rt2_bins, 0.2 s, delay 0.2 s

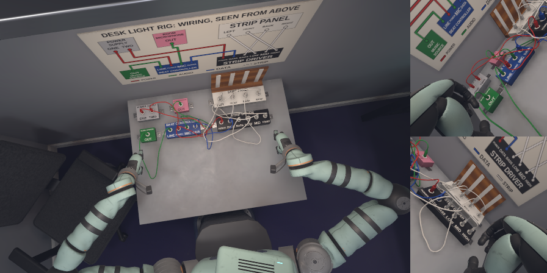R 493 -219 165, 0 0 -100, 100 1 0, 12, tips 14 22 90, 14 57 91, 5 36 62. L 491 309 165, 0 1 -100, -99 16 0, 14, tips 15 -21 90, 14 -58 91, 5 -36 62. Base. Camera 393 59 1150, 17 -1 -99, -14 -99 -2

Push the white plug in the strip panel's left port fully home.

0 128 128 128 128 128 128 216 128 128 128 128 128 128 128 128 128 128 128 128 128 128 128 210 128 128 128 128 128 128 128 128 128 128 128 128
